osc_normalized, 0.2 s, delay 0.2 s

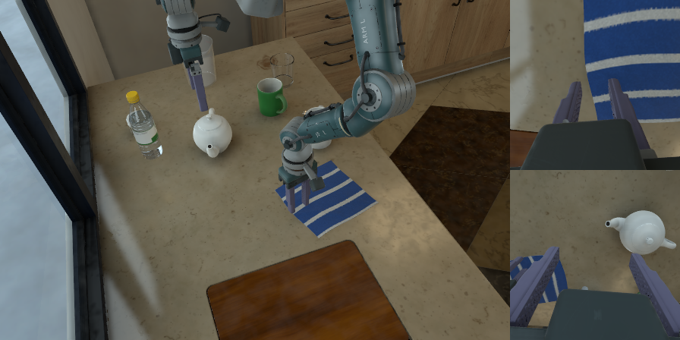R 294 21 283, 0 0 -100, 0 -100 0, 80. L 135 226 43, 0 0 -100, -97 -23 0, 30. Camera 375 841 862, -16 -67 -72, -95 31 -8

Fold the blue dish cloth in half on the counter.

[0.000, 0.000, 0.000, 0.000, 0.000, 0.000, -1.00, -0.001, -0.004, -0.056, 0.000, 0.000, 0.000, 0.25]
